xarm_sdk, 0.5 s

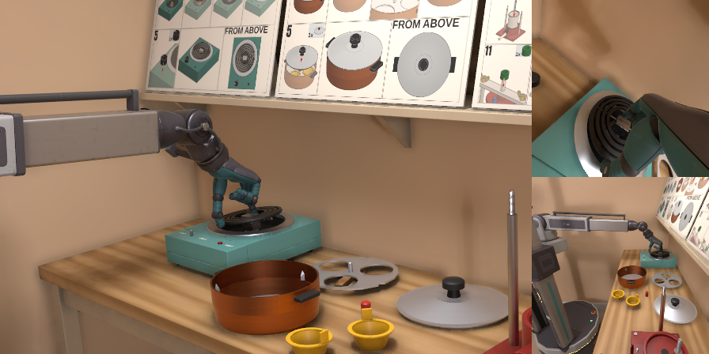R 392 -759 88, -3 2 -100, 35 -94 -3, 44, tips 14 3 122, 14 93 121, 7 32 70, -8 28 64, -17 31 56. Base. Camera -1129 -259 520, 91 -34 -22, -36 -93 -8
arm.set_servo_cartesian([392.2, -758.8, 88.2, -178.4, 1.3, 20.4])
arm.set_gripper_position(405)
arm.move_thumb(14.4, 3.2, 122.1)
arm.move_index(14.2, 92.7, 121.4)
arm.move_middle(7.1, 32.4, 69.7)
arm.move_ring(-8.1, 28.3, 64.2)
arm.move_little(-17.2, 31.2, 56.4)
base.move(0.0, 0.0, 0.0)

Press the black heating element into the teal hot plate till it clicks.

arm.set_servo_cartesian([384.5, -761.0, 89.2, -178.4, 1.2, 20.5])
arm.set_gripper_position(266)
arm.move_thumb(15.6, 24.9, 121.2)
arm.move_index(16.3, 70.4, 123.3)
arm.move_ring(-8.3, 28.4, 62.5)
arm.move_little(-16.7, 31.2, 57.3)
base.move(0.0, 0.1, 0.0)
